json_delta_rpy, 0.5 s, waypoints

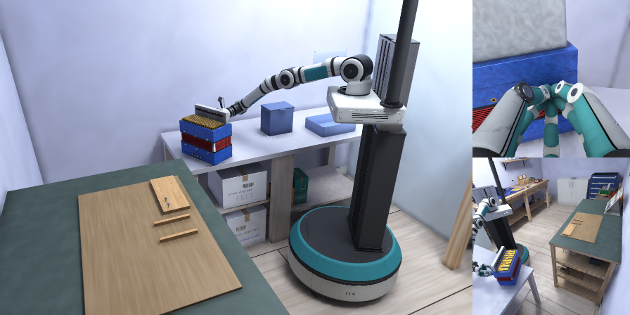R 795 -191 806, 66 74 -13, 28 -41 -87, 4, tips 0 -10 147, 10 -3 147, 5 8 148, -6 8 147, -9 -3 147. Base. Camera 398 1656 1510, 11 -89 -44, -99 -12 -1

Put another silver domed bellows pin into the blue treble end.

{"arm": {"position": {"x": 7.1, "y": 6.5, "z": -2.0}, "grip": 0.00, "thumb": {"thumb_x": -1.0, "thumb_y": 8.0, "thumb_z": -4.6}, "index": {"index_x": -6.2, "index_y": 0.9, "index_z": -3.5}, "middle": {"middle_x": -8.1, "middle_y": -10.2, "middle_z": -8.0}, "ring": {"ring_x": 4.2, "ring_y": -7.2, "ring_z": -4.6}, "little": {"little_x": 8.8, "little_y": 3.0, "little_z": -4.9}}}
